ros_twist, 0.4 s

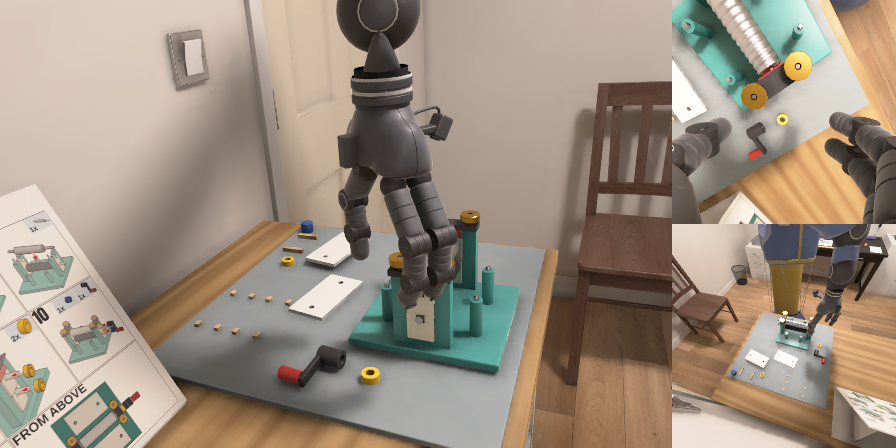R 761 70 151, 1 0 -100, -50 87 0, 100, tips 0 -66 177, 15 56 178, -15 56 178. Camera 778 612 429, 7 -92 -38, -100 -4 -8

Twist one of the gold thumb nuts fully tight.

twist: {linear: {x: -0.112, y: -0.052, z: 0.028}, angular: {x: 0.00, y: 0.01, z: -0.08}}
gripper: {position: 0.067}
thumb: {thumb_x: 0.000, thumb_y: 0.030, thumb_z: 0.000}
index: {index_x: 0.000, index_y: -0.039, index_z: -0.038}
middle: {middle_x: 0.000, middle_y: -0.038, middle_z: -0.038}
